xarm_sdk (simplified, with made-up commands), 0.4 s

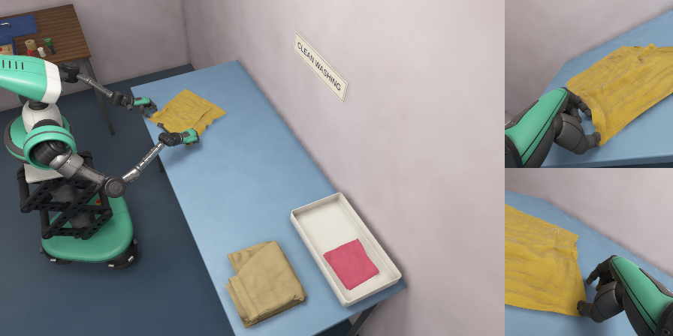R 678 -113 823, 26 26 -93, 94 16 31, 20, tips 15 22 124, 15 71 125, 6 43 74, -10 40 66, -22 39 59. L 540 177 821, 31 -12 -94, -92 -27 -26, 20, tips 15 -23 124, 15 -71 126, 6 -43 74, -10 -40 66, -22 -39 60. Base. Camera 344 -1517 2320, 28 57 -77, 91 -42 2
right.set_servo_cartesian([677.5, -112.9, 822.8, 161.8, -11.9, 103.8])
right.set_gripper_position(179)
right.move_thumb(14.9, 21.9, 124.3)
right.move_index(15.4, 70.9, 125.4)
right.move_middle(6.0, 43.4, 73.9)
right.move_ring(-9.9, 40.4, 66.3)
right.move_little(-21.7, 39.3, 59.2)
left.set_servo_cartesian([539.6, 176.6, 821.4, -164.4, -11.5, -76.6])
left.set_gripper_position(173)
left.move_thumb(15.4, -22.6, 124.1)
left.move_index(15.3, -70.8, 125.8)
left.move_middle(6.4, -43.4, 73.8)
left.move_ring(-9.9, -40.1, 66.2)
left.move_little(-21.7, -39.1, 59.7)
base.move(0.0, 0.0, 0.0)

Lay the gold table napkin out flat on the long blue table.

right.set_servo_cartesian([678.4, -113.4, 830.6, 161.8, -11.8, 103.8])
right.set_gripper_position(200)
right.move_thumb(13.7, 19.5, 124.4)
right.move_index(15.0, 70.9, 125.9)
right.move_middle(5.9, 43.3, 73.1)
right.move_ring(-9.9, 40.5, 66.5)
right.move_little(-21.5, 39.3, 58.5)
left.set_servo_cartesian([538.6, 179.3, 828.3, -164.3, -11.5, -76.6])
left.set_gripper_position(192)
left.move_thumb(15.2, -20.1, 124.6)
left.move_index(15.2, -70.8, 125.8)
left.move_middle(6.3, -43.4, 73.3)
left.move_ring(-9.9, -40.1, 66.3)
left.move_little(-21.4, -39.1, 59.4)
base.move(-0.1, 0.0, 0.0)
